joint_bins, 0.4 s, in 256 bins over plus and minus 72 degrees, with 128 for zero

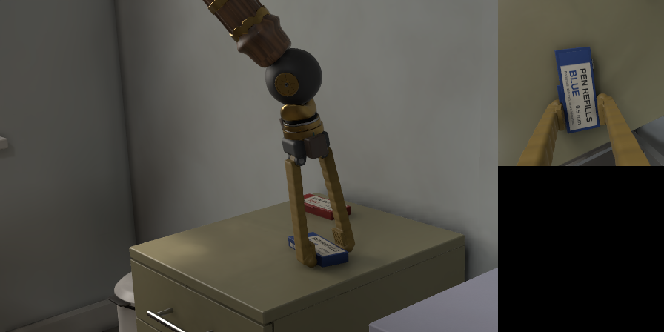R joints 2 48 95 11 30 48, 985 2 26, 14 9 -99, 84 51 16, 54. Camera 1046 -1407 555, -13 96 -25, 99 12 -5

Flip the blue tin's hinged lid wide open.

120 126 133 76 119 190 80
